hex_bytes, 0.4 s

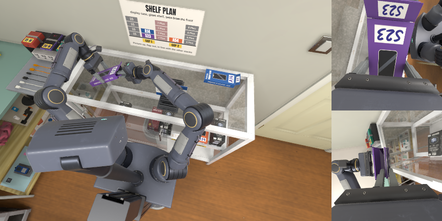R -253 676 563, -82 46 34, 41 89 -22, 12. L -364 727 596, 41 88 -22, -11 -19 -97, 91. Base. Camera 1949, -1 90 45, 100 1 0

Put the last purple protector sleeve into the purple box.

8567CA68C7AB7EF7ED8CF83681D8247F483D8283D3800800800
